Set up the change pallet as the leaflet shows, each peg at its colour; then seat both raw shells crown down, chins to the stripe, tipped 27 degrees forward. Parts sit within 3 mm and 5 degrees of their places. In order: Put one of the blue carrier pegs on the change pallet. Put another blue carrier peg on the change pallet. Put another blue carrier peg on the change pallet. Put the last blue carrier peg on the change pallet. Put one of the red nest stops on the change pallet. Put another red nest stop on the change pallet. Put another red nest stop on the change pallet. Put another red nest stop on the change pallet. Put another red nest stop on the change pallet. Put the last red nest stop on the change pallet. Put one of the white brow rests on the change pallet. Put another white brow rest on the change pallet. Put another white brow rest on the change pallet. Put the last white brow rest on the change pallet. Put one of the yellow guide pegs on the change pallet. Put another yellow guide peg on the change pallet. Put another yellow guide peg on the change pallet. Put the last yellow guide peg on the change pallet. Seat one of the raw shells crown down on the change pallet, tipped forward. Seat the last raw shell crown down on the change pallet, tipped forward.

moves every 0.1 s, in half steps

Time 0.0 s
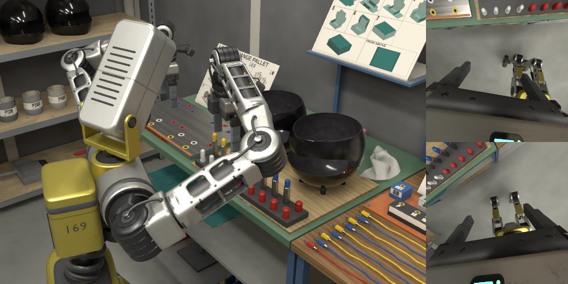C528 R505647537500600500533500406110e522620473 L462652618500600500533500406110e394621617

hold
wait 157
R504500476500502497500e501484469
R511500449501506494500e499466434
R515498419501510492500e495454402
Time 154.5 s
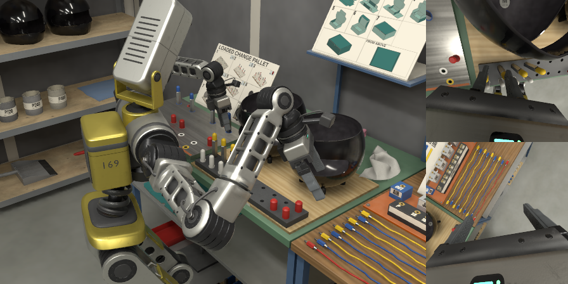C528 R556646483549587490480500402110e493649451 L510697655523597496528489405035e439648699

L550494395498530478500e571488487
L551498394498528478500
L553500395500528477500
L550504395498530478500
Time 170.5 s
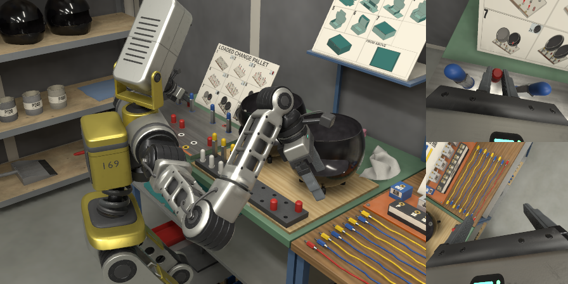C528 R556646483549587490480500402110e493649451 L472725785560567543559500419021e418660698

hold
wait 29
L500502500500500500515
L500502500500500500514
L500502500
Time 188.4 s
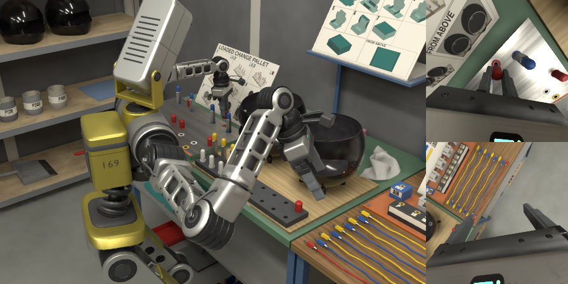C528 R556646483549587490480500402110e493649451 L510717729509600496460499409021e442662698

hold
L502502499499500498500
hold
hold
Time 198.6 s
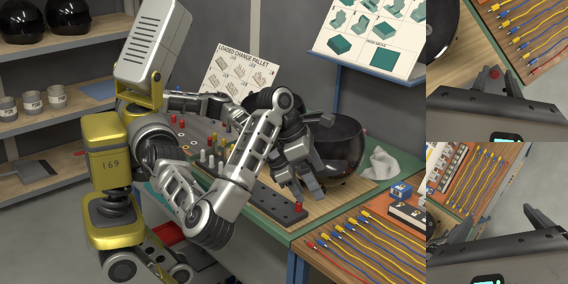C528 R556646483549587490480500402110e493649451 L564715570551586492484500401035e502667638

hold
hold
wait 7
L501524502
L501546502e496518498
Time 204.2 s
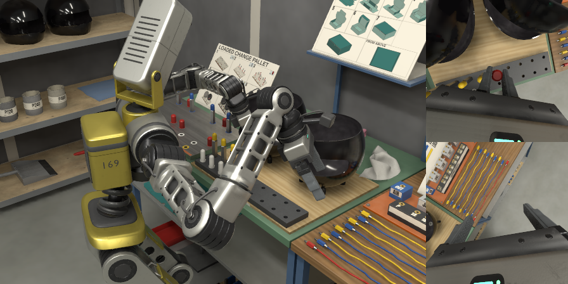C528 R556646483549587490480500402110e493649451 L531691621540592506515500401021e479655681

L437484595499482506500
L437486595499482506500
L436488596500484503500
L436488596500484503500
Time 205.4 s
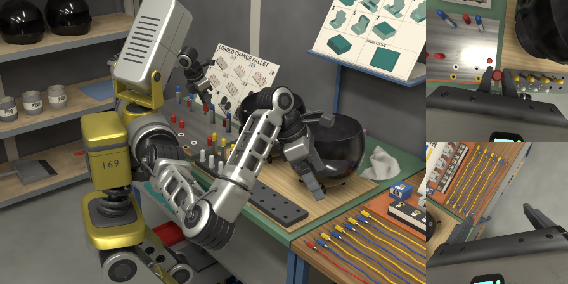C528 R556646483549587490480500402110e493649451 L491685682531594517550500413021e408651696

L437504595502484499500e414494465
L439506594502484499500
L440508595502484499500
L437510595503482500500
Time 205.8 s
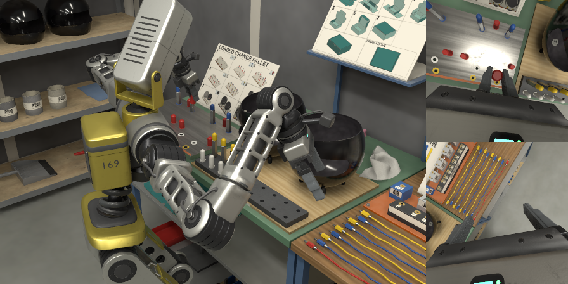C528 R556646483549587490480500402110e493649451 L478686703529593521560499420021e391649689

L437512595503482500500
L437512595503484498500e463498473
L437514595503484498500e473500478
L439516594503484498500e479502483
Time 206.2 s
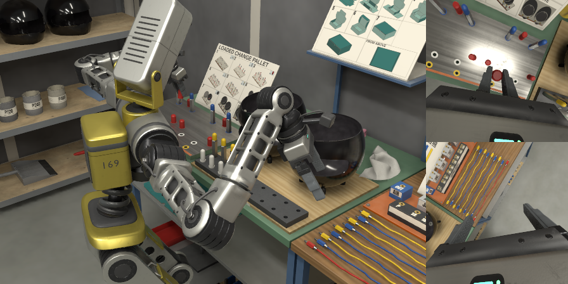C528 R556646483549587490480500402110e493649451 L465689723528592526569500428021e383648683

L439520591503484498500
L439522594503482498500
L439524594504482499500
L439528591506484498500
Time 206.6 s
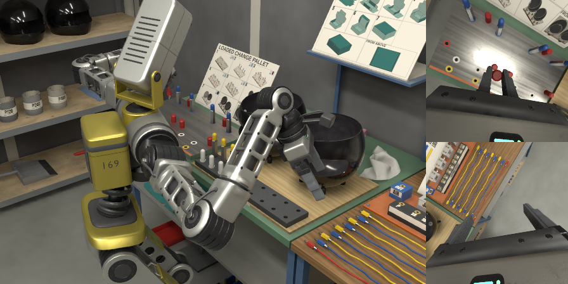C528 R556646483549587490480500402110e493649451 L452694743525592531578500437021e382648681

L441530590505484496500
L442534591505484496500e510514510
L444538590508484497500
L445542589508484497500
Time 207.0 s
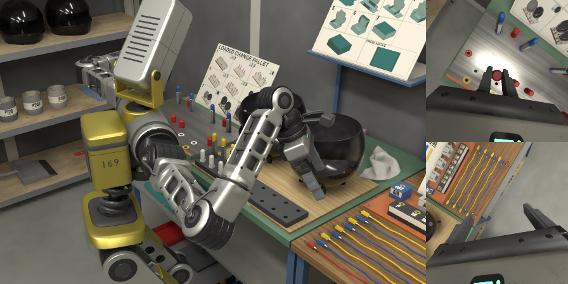C528 R556646483549587490480500402110e493648450 L439701763524590537585500447021e384650683

L445546586508484497500
L450554582508484497500
L456562573509486495500
L469558552508490497500
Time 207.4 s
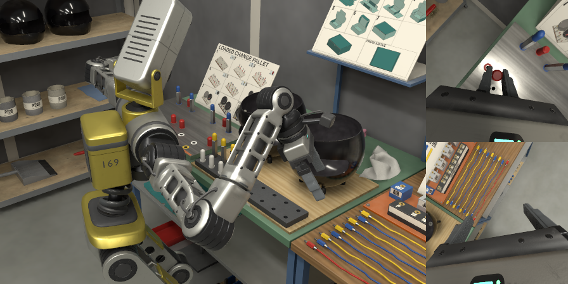C528 R556646483549587490480500402110e493649450 L428713780522587544590500456021e392653689

L483546531504494499500
L495526514
hold
hold
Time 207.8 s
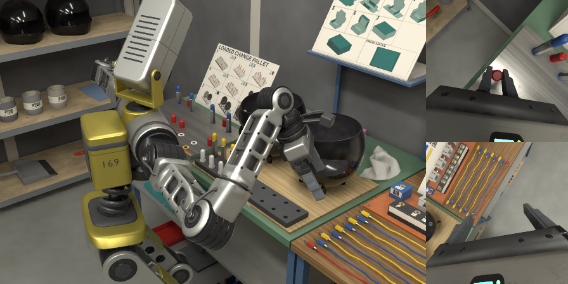C528 R556646483549587490480500402110e493648450 L425719784521586547591500459021e396654691

hold
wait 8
L500502500
L500508500
L501514502
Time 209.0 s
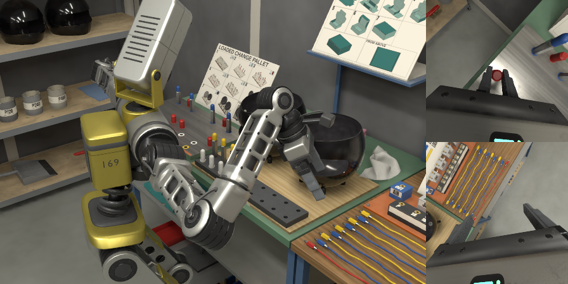C528 R556646483549587490480500402110e493648450 L426720784521586546591500459021e396654691

L501516502
L500520500
L500524500
L500526500
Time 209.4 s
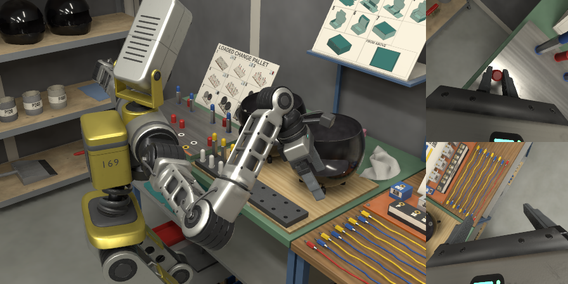C528 R556646483549587490480500402110e493648450 L426724784521586546591500459021e398654692

L500518500
L500506500
L500504500500500500500
hold
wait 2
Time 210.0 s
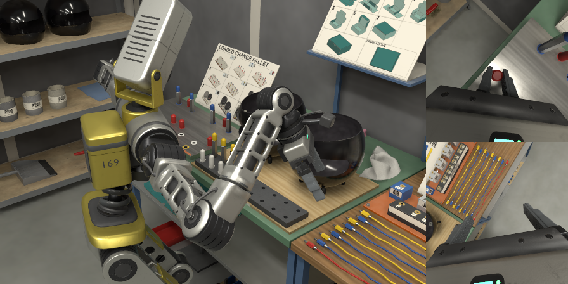C528 R556646483549587490480500402110e493648450 L426726784521586547591500459021e399655693

L500504500500500500515
hold
hold
hold
hold
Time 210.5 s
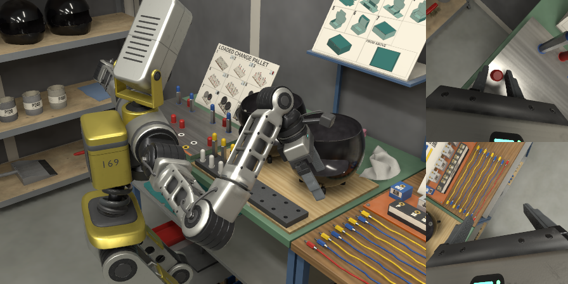C528 R556646483549587490480500402110e493648450 L426727784521586547591500459036e399655693

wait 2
R500498500
R500492500 L500492500
R500478500e501480502 L500478500e496482498
R500464500e501464502 L499462498e496468498
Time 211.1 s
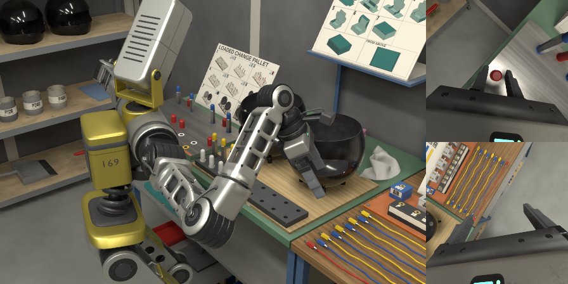C528 R556644483549587490480500402110e493647451 L426724785521586547591500459036e398653692

R500452500e501454502 L499452498e496458498
R500456500e501458502 L500456500e499462498
R500464500e500464500 L500464500e499466498
R500464500e500464500 L500464500e500464500
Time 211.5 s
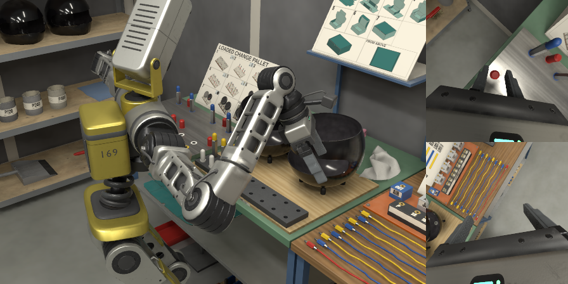C528 R556635483549587490480500402110e494637451 L426715784521586547591500459036e398645692

R500460500e500462500 L500462500e499462498
R500464500e500464500 L500464500e500464500
R500468500e500466500 L500466500e500464500
R500466500e500466500 L500466500e500464500
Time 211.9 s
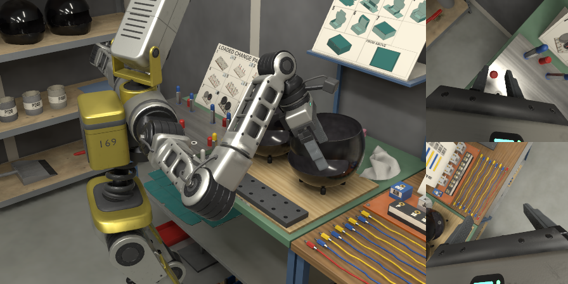C528 R556627483549587490480500402110e494630451 L426707784521586547591500459036e397637692

R500464500e500466500 L500464500e500466500
R500466500e500466500 L502466499e500468500
R500466500e500466500 L500466500e500464500
R500468500e500468500 L500468500e501466502
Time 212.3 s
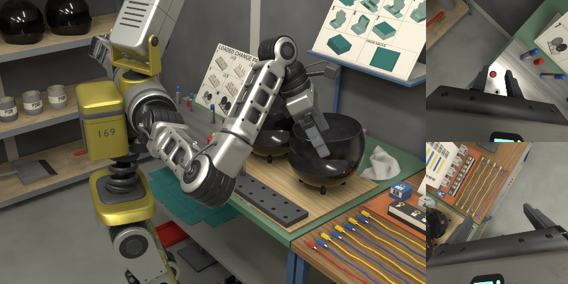C528 R556619483549587490480500402110e494622451 L426700784521586547591500459036e397630692

R500476500e499474498 L500474500e504470502
R500488500e496484498 Le505476503
hold
R500500500
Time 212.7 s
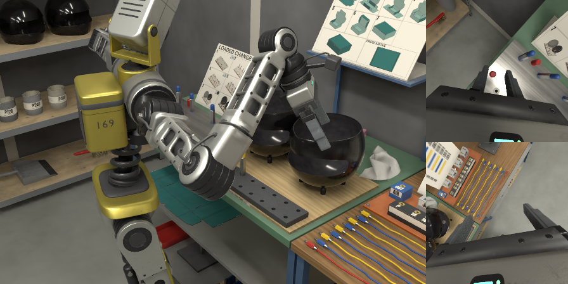C528 R556616483549587490480500402110e493618451 L426696784521586547591500459036e398625692

hold
hold
hold
hold
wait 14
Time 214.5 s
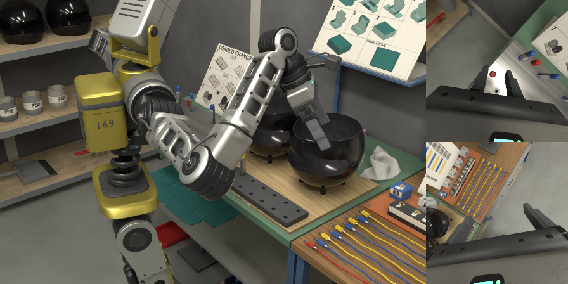C528 R556616483549587490480500402110e493618451 L426696784521586547591500459036e398625692

L505480491498500501500
L514462476497502502500
L528460448495506504500
L541468422492508506500
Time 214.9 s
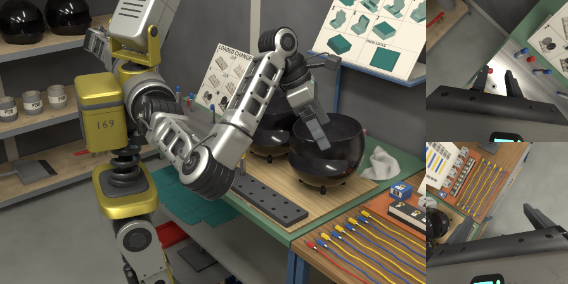C528 R556616483549587490480500402110e493618451 L429691779521587545590501457036e392623689

L548478406491510507500
L552488401491510507500e466484476
L552498398491510507500e474490480
L554502397488512507500e479494483
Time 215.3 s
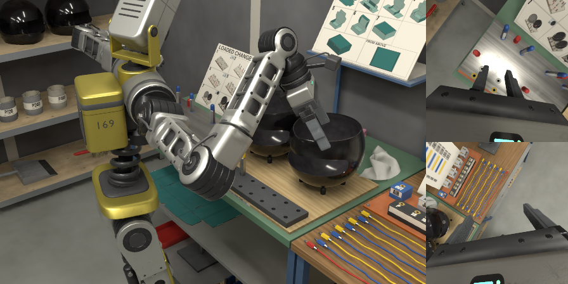C528 R556616483549587490480500402110e493618451 L439687758518591538587503451036e384619684

L554506397488512507500
L554508397489510506500
L553510395488510507500
L552508398488510507500
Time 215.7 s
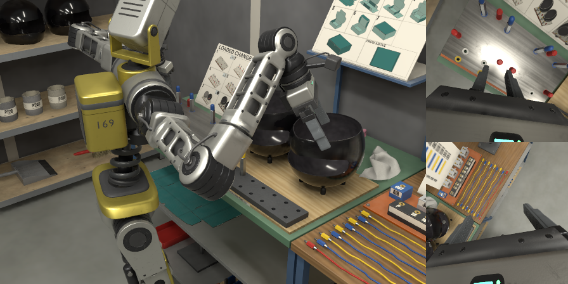C528 R556616483549587490480500402110e493618451 L450688736516594530583504444036e383617682

L552512398491512507500e513502510
L552512398491512507500e520508515
L552510398489510506500e522508518
L552510398489510506500e535508526
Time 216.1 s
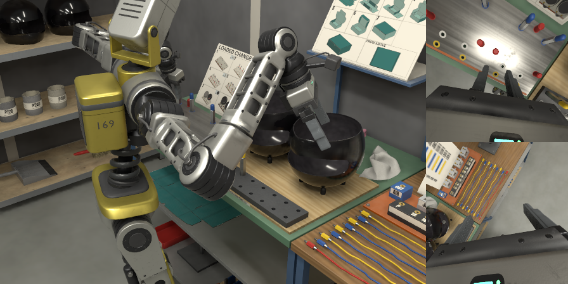C528 R556616483549587490480500402110e493618451 L461690714513597522578504437036e386618685

L551514399491510507500e541510529
L551514399492510506500
L549514398491510507500
L551514399489510506500
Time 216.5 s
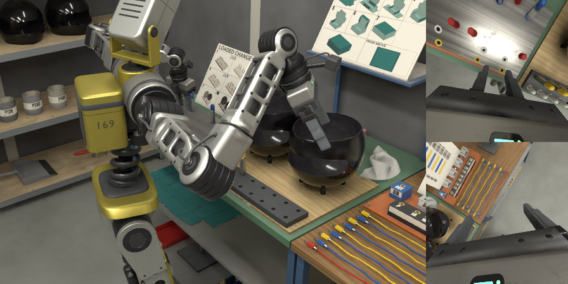C528 R556616483549587490480500402110e493618451 L472693692509598516573504432036e397620692

L551516399489512506500
L548516399492512506500
L548518399492510506500
L548520399492510506500e609528519
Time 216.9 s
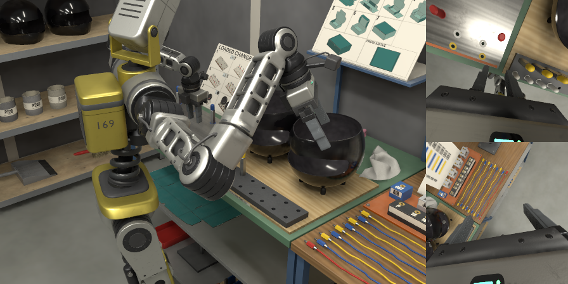C528 R556616483549587490480500402110e493618451 L482697671506599509567503426036e416626698

L548524402491510507500
L548528402491510505500
L544538404491510505500
L539544414492510503500
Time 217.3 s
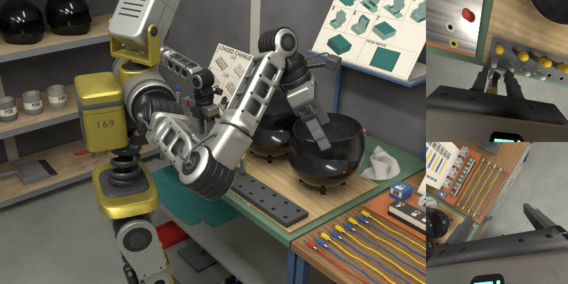C528 R556616483549587490480500402110e493618451 L492703650502600503561501421036e441634698

L526546439495506504500
L514544466497504502500e540522486
L506526488
hold
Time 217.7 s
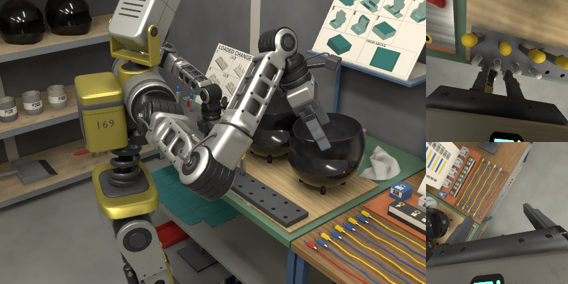C528 R556616483549587490480500402110e493618451 L496711641499600500558501419036e451639695

L500500500
hold
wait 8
L499520498
L497540500
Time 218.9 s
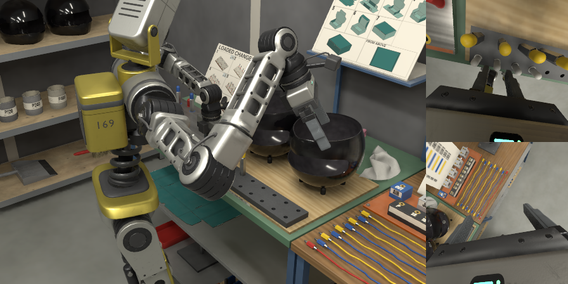C528 R556616483549587490480500402110e493618451 L496713641500600500558500419036e451640694

L497554500
L500554500
L500542500
L500526500
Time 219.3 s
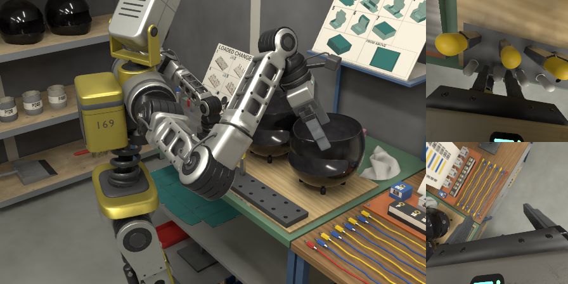C528 R556616483549587490480500402110e493618451 L495724641500600500558500419036e452645693

L499512498
hold
L500500500
hold
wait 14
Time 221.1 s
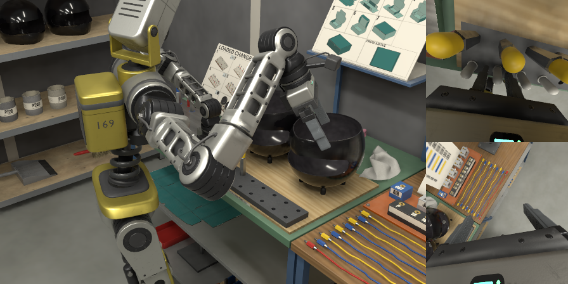C528 R556616483549587490480500402110e493618451 L495725640500600500558500419036e452645693

L500500500500500500464
hold
hold
hold
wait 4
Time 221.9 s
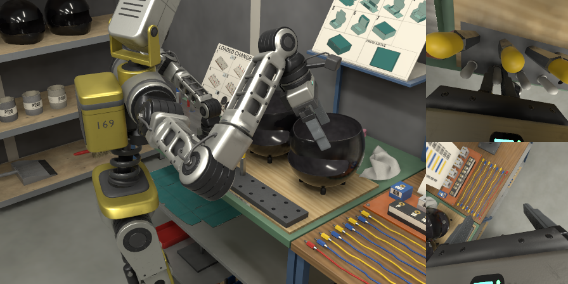C528 R556616483549587490480500402110e493618451 L495725640500600500558500419017e452645693

hold
L500502503
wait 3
L498476501
L498448504
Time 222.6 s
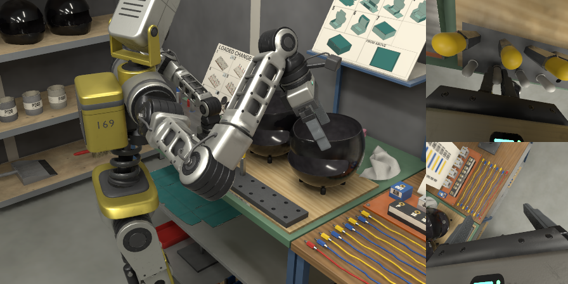C528 R556616483549587490480500402110e493618451 L495722640500600500558500419017e451645693

L491426517
L486420534e462450522
L475428555
L467442572
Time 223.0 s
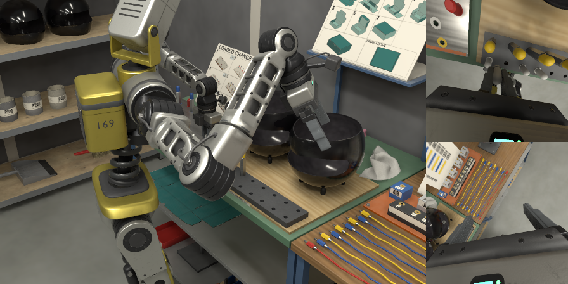C528 R556616483549587490480500402110e493618451 L491706650500600500558500419017e443635697

L461456584
L459466590
L459478593
L458486596
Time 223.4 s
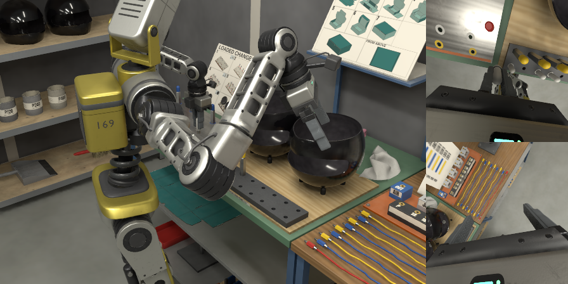C528 R556616483549587490480500402110e493618451 L483700669500600500558500419017e421628699

L458496596
L456504596
L457514595
L459522593
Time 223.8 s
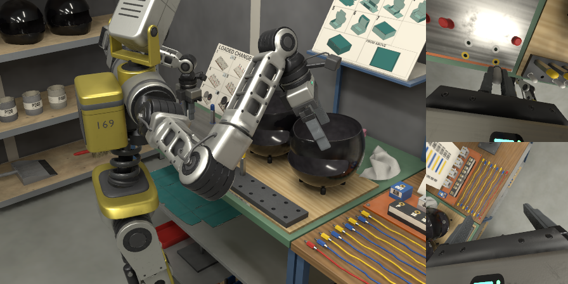C528 R556616483549587490480500402110e493618451 L475701687500600500558500419017e407623696

L459534590
L460546585
L467560574502498499500
L473568562
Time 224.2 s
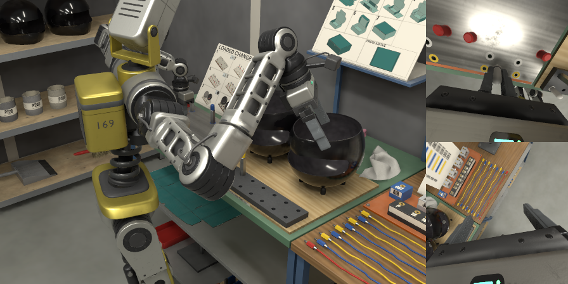C528 R556616483549587490480500402110e493618451 L466712707500600500559500419017e403622695

L482562539
L492548519
L498526507
hold
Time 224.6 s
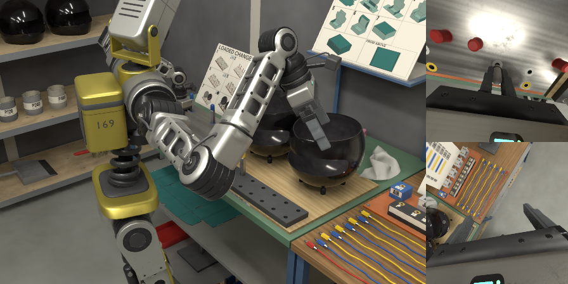C528 R556616483549587490480500402110e493618451 L464721711500600500559500419017e407624696

hold
hold
hold
hold
L502500499
hold
L502500499
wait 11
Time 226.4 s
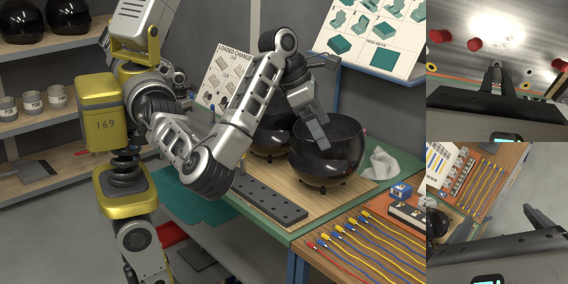C528 R556616483549587490480500402110e493618451 L464721711500600500559500419017e407624696

L500506500
L499512498
L499518498
L500522500
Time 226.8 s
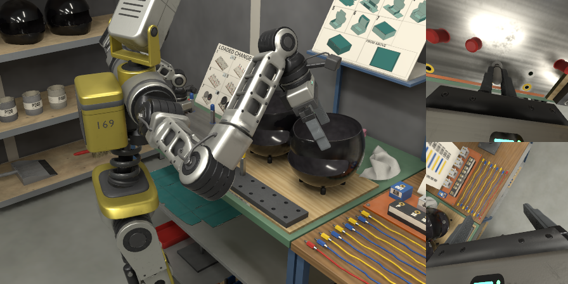C528 R556616483549587490480500402110e493618451 L464724710500600500559500419017e408625696

L500526500
L500526500
L500516500
L500506500
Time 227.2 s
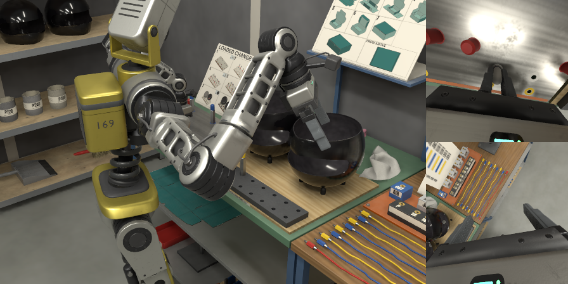C528 R556616483549587490480500402110e493618451 L464727710500600500559500419017e410626697

hold
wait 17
L500504500500500500519
hold
hold
